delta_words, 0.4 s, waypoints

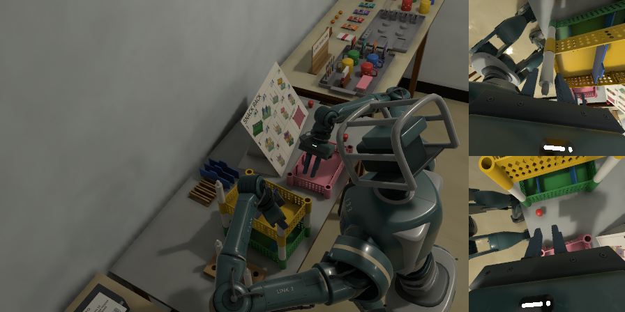R 148 1125 1037, -30 87 -39, -79 0 61, 20. L 30 1036 770, 35 93 14, -38 0 93, 34. Base. Camera 1291, -7 70 71, 99 10 0

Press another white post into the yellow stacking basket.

R right 0 L left 3 up 46 near 1 B500500500
